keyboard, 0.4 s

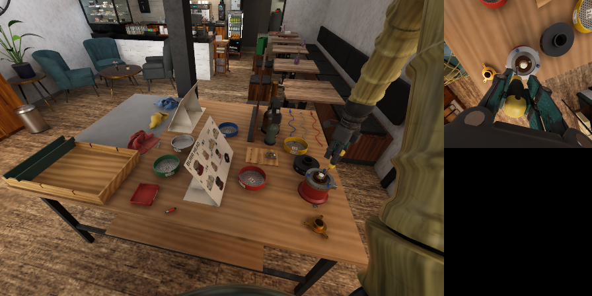R 475 525 583, 1 100 0, 81 -1 59, 31. Base. Head -16 40. Camera 818, 0 64 77, 100 0 0

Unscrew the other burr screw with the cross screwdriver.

> a3 s3 q46 x31
